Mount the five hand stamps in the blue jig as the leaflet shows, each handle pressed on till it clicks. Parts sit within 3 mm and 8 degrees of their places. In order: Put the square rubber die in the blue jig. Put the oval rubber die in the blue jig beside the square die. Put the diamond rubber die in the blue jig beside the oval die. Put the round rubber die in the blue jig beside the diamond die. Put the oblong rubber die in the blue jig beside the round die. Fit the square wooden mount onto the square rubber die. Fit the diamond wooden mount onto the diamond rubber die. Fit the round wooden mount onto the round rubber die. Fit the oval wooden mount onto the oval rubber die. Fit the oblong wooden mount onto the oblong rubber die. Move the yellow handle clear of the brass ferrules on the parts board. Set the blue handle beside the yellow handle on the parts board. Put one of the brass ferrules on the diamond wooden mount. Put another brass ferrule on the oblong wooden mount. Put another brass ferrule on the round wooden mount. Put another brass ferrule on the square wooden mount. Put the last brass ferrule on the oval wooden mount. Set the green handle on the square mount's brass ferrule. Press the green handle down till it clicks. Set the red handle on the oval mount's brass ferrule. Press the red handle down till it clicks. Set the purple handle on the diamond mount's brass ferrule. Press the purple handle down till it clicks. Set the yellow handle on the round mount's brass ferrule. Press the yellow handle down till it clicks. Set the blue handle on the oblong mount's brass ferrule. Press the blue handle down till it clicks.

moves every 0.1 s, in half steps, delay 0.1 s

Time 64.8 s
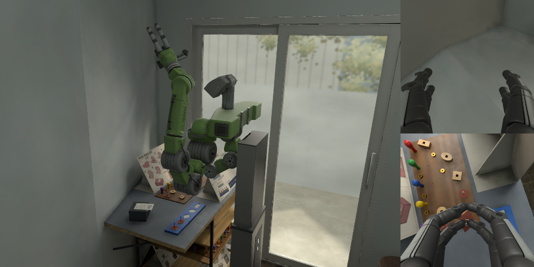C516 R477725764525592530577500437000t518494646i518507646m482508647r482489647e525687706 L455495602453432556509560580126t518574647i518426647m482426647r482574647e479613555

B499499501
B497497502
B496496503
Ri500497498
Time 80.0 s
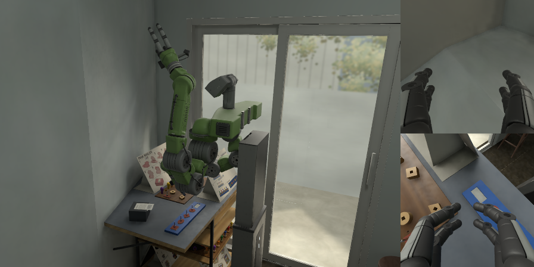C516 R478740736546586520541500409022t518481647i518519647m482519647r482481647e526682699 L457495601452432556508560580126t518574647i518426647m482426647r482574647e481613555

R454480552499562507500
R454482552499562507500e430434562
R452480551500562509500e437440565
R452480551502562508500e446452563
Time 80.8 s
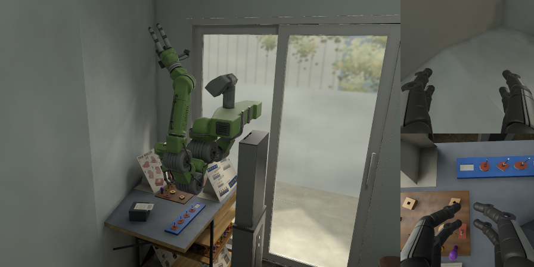C516 R457732756537590479451500413022t518481647i518519647m482519647r482481647e498659726 L457495602452432556508560580126t518574647i518426647m482426647r482574647e481613555

R460484540505548506500
R472488530503536505500
R486492516502520504500
hold
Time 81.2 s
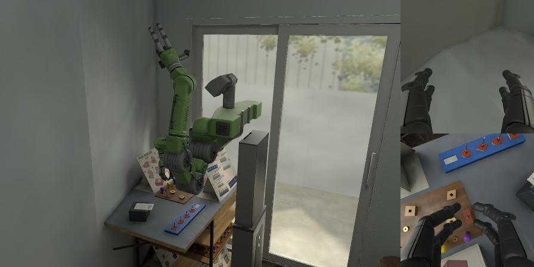C516 R449729764527592470425500433022t518481647i518519647m482519647r482481647e492651737 L457495602453432556508560580126t518574647i518426647m482426647r482574647e481613555

hold
hold
hold
R502500499
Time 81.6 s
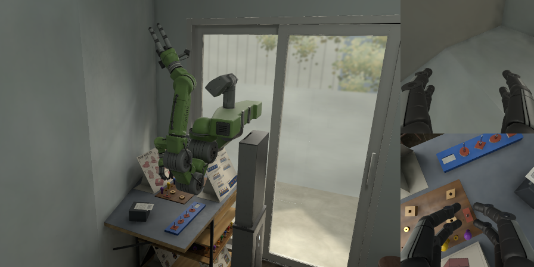C516 R449729764526592470425500434022t518481647i518519647m482519647r482481647e492650737 L457495602453432556508560580126t518574647i518426647m482426647r482574647e481613555

R502504499 L504504500
R502516499e500516500 L504516500e496516502
R504532498e500532500 L504530500e496532502
R504546498e498544501 L504544500e496546502
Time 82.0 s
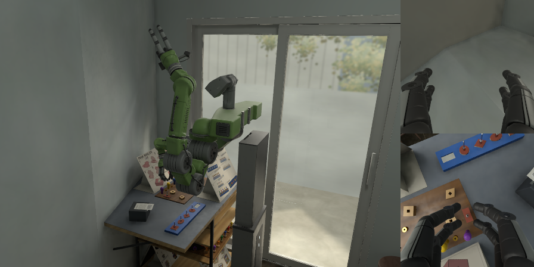C516 R449732764526592471425500434022t518481647i518519647m482519647r482481647e491652737 L457497602453432556508560580126t518574647i518426647m482426647r482574647e481615555

R503550501e498546501 L504550500e496552502
R503548501e498548501 L504550500e496550502
R503542501e498546501 L504544500e496546502
R502540499e498544501 L504542500e496542502
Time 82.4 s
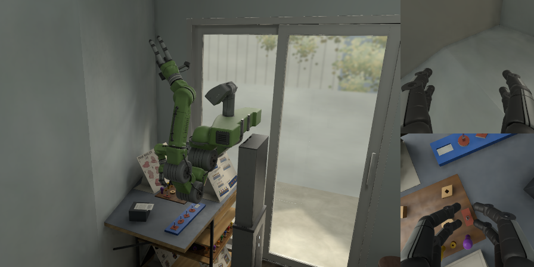C516 R449743764526592471425500434022t518481647i518519647m482519647r482481647e491662737 L457508602453432556508560580126t518574647i518426647m482426647r482574647e481625555

R502534499e500538500 L504534500e497536504
R504520498e500528500 L504520500e495524503
hold
hold
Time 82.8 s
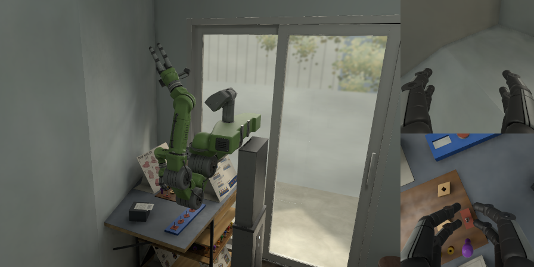C516 R448749764526592471425500434022t518481647i518519647m482519647r482481647e491670737 L457514602453432556508560580126t518574647i518426647m482426647r482574647e481632555

hold
R503500501e497502504 Le496502502
Re498500501
hold
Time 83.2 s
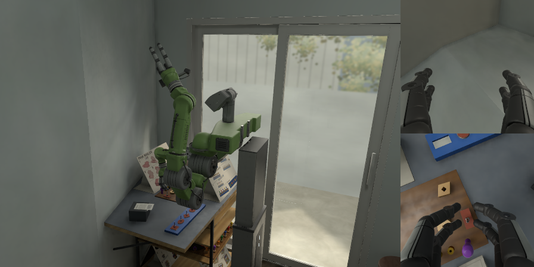C516 R449749764526592471425500434022t518481647i518519647m482519647r482481647e491670737 L457514602453432556508560580126t518574647i518426647m482426647r482574647e481632555

hold
R502516499
R502534499
R503540501 L504500500
R503536501
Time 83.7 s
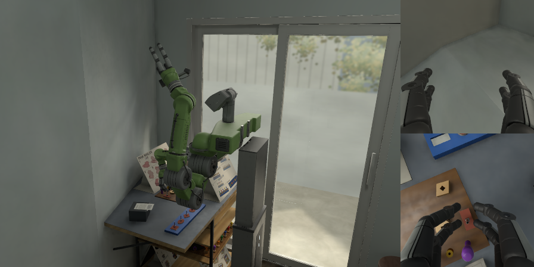C516 R448752764526592470425500434022t518481647i518519647m482519647r482481647e491671738 L457514602453432556508560580126t518574647i518426647m482426647r482574647e481632555

R503520501501498502500e504522498
R502506499e504516496
Re503506496
hold
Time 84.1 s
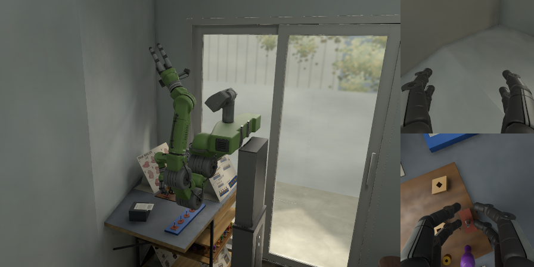C516 R449757764526592471425500433022t518481647i518519647m482519647r482481647e491675738 L457514602453432556508560580126t518574647i518426647m482426647r482574647e481632554

hold
hold
Rt500506500i500495500m500495500r500505500
hold
Rt500506500i500495500m500495500r500505500
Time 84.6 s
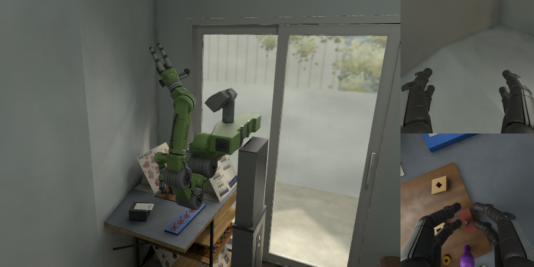C516 R448757764526592471425500433020t518482647i518518647m482519647r482482647e491675738 L457514602453432556508560580126t518574647i518426647m482426647r482574647e481632555

Rt500506500i500495500m500495500r500505500
Rt500506500i500495500m500495500r500505500
Rt500506500i500495500m500495500r500505500
Rt500505500i500495500m500495500r500505500
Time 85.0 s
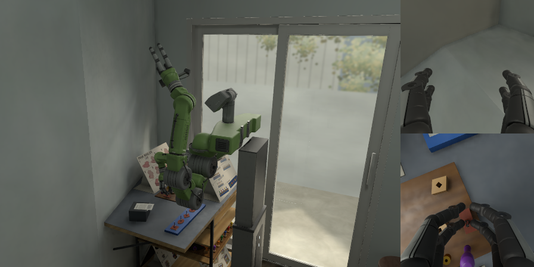C516 R448757764526592471425500433005t518491647i518512647m482512647r482488647e491675738 L457514602453432556508560580126t518574647i518426647m482426647r482574647e481632555

Ri500495500m500495500r500505500
Ri500495500m500499500r500500499
Rt500504498i500495498m500495498r500506498
Rt500505497i500495497m500494497r500506497
hold
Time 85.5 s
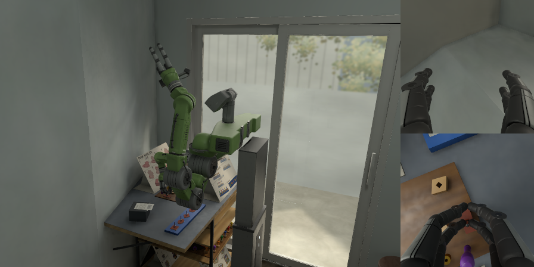C516 R448757764526592471425500433000t518495647i518508647m482509647r482491647e491675738 L457514602453432556508560580126t518574647i518426647m482426647r482574647e481632555

Rt500504498
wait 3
Ri500496498
Rt500503498
hold
hold
R504492500e500498500 L504494500e496496502
R504480500t500503499e500484500 L504482500e496484502
R502466499e500470500 L504466500e496468502
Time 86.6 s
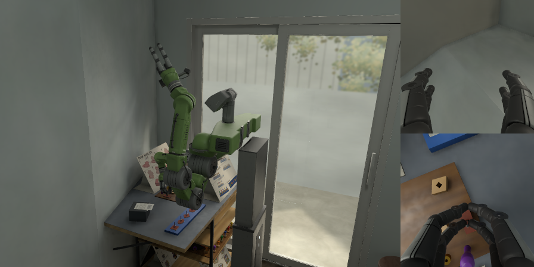C516 R449757764526592471426500433000t518495646i518508646m482509647r482491647e491675738 L457514602453432556508560580126t518574647i518426647m482426647r482574647e481632555

R504452498i500497499e502462499 L506452499e496454502
R504452498e502458499 L505452497e496454502
R504454498e498456501 L506458499e496458502
R504456498t500502499e498456501 L504458500e496460504
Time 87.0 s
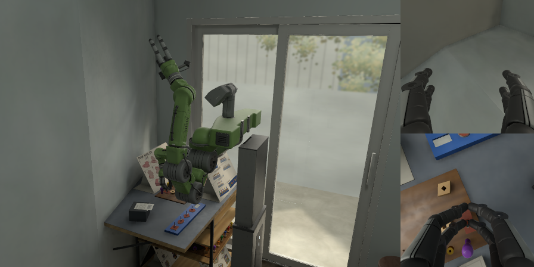C516 R448748764526592471425500433000t518495646i518508646m482509647r482491647e491668737 L457505602453432556508560580126t518574647i518426647m482426647r482574647e481623554

R502454499e498456501 L503456501e496456504
R503462501e498458501 L503462501e495462503
R503474501e496462502 L504476500e496476502
hold
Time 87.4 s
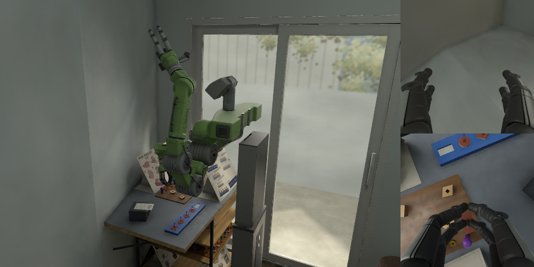C516 R448739764526592471425500433000t518495646i518508646m482509647r482491647e491659737 L457496602453432556508560580126t518574647i518426647m482426647r482574647e481614554

hold
L504498500
hold
hold
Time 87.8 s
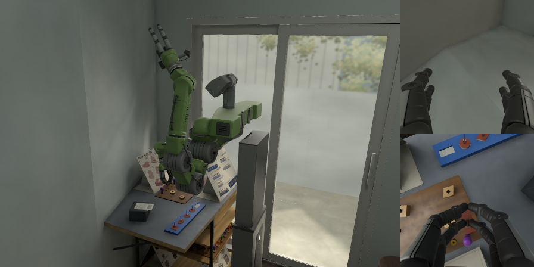C516 R449738764526592471426500433000t518495646i518508646m482509647r482491647e491656738 L457495602453432556508560580126t518574647i518426647m482426647r482574647e481613554

R520502490500486500500e516528483
R540508478500470500500
R560512468500454500500
R571512462500442500500
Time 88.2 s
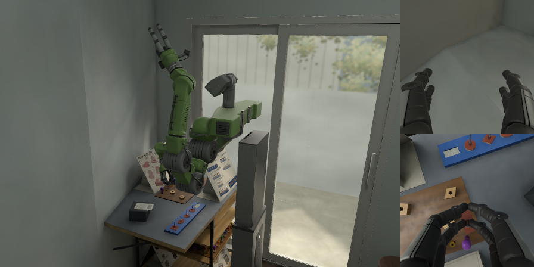C516 R452739762529592474433500426000t518495646i518508646m482509647r482491647e494662734 L457495602453432556508560580126t518574647i518426647m482426647r482574647e481613554

R577514461500436500500
R577516461499434498500
R577516461501434497500
R575518462501436497500
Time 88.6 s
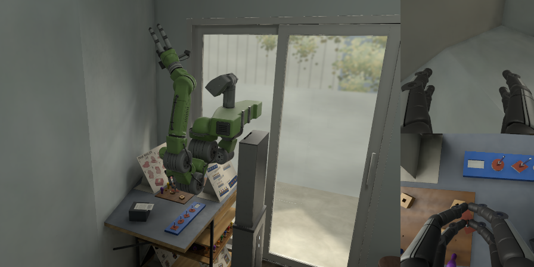C516 R467742755536593489471500404000t518495646i518508646m482509647r482491647e508675720 L457495601453432556508560580126t518574647i518426647m482426647r482574647e481613555

R575518462499436498500
R573516463499436498500
R573516463499436498500
R573518463501436497500
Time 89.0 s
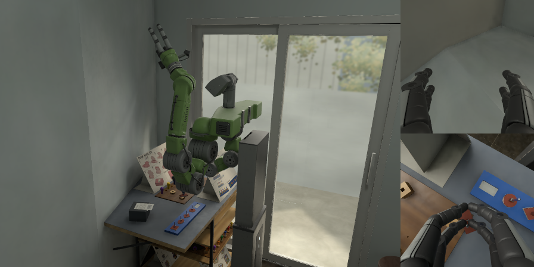C516 R482746747537593507518501402000t518495646i518508646m482509647r482491647e526686705 L457495602453432556508560580126t518574647i518426647m482426647r482574647e481613555

R572520461501438497500
R571522462499442498500
R563526466499454498500t500503499
R551528472500468500500
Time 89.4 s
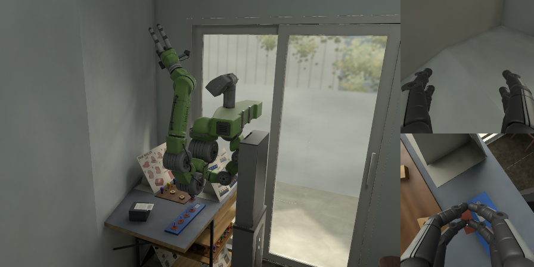C516 R497750740531592523559501420000t518495646i518508646m482509647r482491647e548693693 L457495601453432556508560580126t518574647i518426647m482426647r482574647e481613555

R530518485500484500500
hold
R501502502
hold
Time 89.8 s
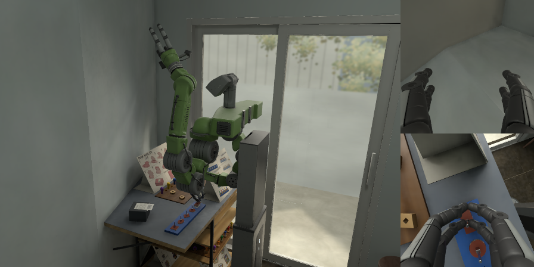C516 R504753736527592528571501430000t518495646i518508646m482509647r482491647e558694689 L458495601453432556508560580126t518574647i518426647m482426647r482574647e481613555

hold
hold
hold
R503502501500504500500
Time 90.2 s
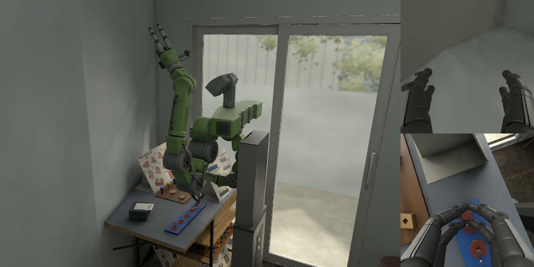C516 R504754736527592528571500429000t518495646i518508646m482509647r482491647e558694689 L457495601453432556508560580126t518574647i518426647m482426647r482574647e481613555

R504506503499506498500
R502510504
R501512502500502500500
R501512502
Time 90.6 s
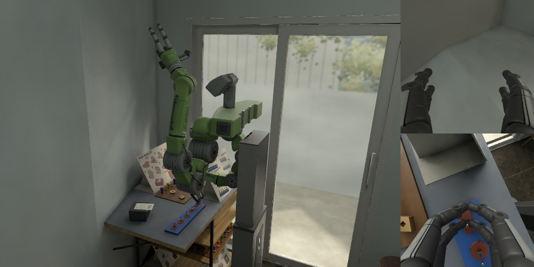C516 R504755736529592527569499427000t518495646i518508646m482509647r482491647e557695689 L457495601453432556508560580126t518574647i518426647m482426647r482574647e481613555

R500508500
R502504499
hold
R503502501r500506498
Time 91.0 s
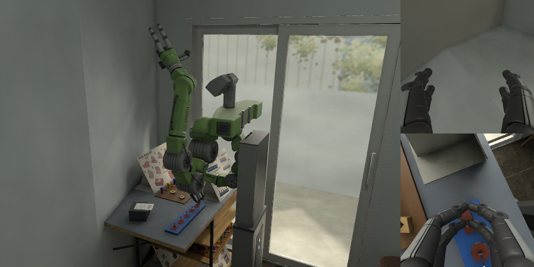C516 R504757736529592527568500427000t518495646i518508646m482509647r482491647e556695690 L457495601453432556508560580126t518574647i518426647m482426647r482574647e481613555

hold
Rt500502498r500506498
Rt500498499i500500499m500499499r500502499
Rt500490500i500507500m500505500r500495500
Rt500486501i500512501m500509500r500491500
Rt500488501i500511501m500510500r500490500
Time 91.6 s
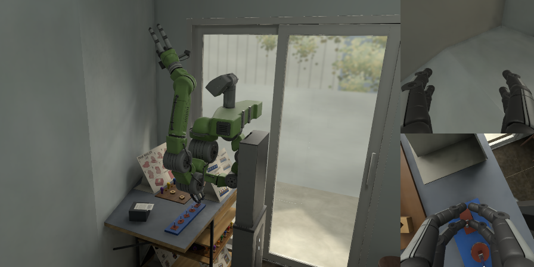C516 R504757736529592527568500427006t518489646i518511646m482511646r482489647e557695689 L457495601453432556508560580126t518574647i518426647m482426647r482574647e481613555

Rm500507500r500493500
Ri500502500m500503500r500497500
hold
Rt500501500i500499500
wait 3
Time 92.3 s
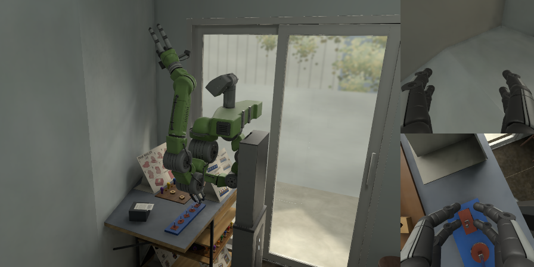C516 R504757736529592527568500427022t518481647i518519647m482519646r482481647e557695689 L457495601453432556508560580126t518574647i518426647m482426647r482574647e481613555

hold
R501502502
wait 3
R501476502t500495500i500505500m500505500r500495500
R497454504t500489500i500511500m500511500r500489500
